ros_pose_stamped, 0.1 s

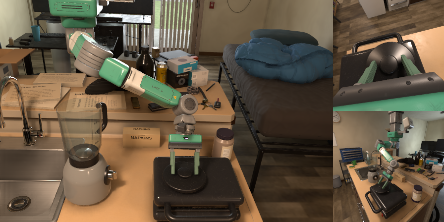R 425 -504 162, -1 -65 -76, -100 1 0, 68. Base. Camera 296 -1264 801, 6 88 -48, 100 -4 5
pose: {position: {x: 0.4245, y: -0.5036, z: 0.1623}, orientation: {x: 0.660, y: -0.666, z: 0.245, w: 0.248}}
gripper: {position: 0.0681}
base: {forward: 0.0000, left: 0.0000, turn_left: 0.000}

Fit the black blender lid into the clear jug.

pose: {position: {x: 0.4245, y: -0.5037, z: 0.1625}, orientation: {x: 0.660, y: -0.666, z: 0.245, w: 0.248}}
gripper: {position: 0.0399}
base: {forward: 0.0000, left: -0.0001, turn_left: 0.000}
